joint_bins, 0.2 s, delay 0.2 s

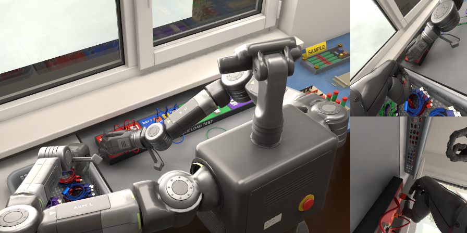R joints 85 0 -117 78 -3 -39 35, 575 161 57, 87 -2 -49, 2 100 -1, 9, tips 18 30 106, 18 64 108, 6 43 74, -10 41 65, -22 40 59. L joints 109 79 -122 115 92 -30 -4, 446 295 117, 4 -13 -99, -81 58 -11, 0, tips 16 -41 104, 20 -50 106, 7 -44 64, -10 -43 57, -22 -42 52. Torso joints 243. Base. Camera -482 551 1160, 64 -39 -67, -52 -85 0

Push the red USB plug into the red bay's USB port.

128 128 128 128 128 128 128 15 128 130 128 129 125 128 128 128 128 128 128 128 128 128 128 128 128 128 128 128 128 128 0 128 125 126 128 131 126 128 129 130 129 129 129 128 129 129 128 128 128 128
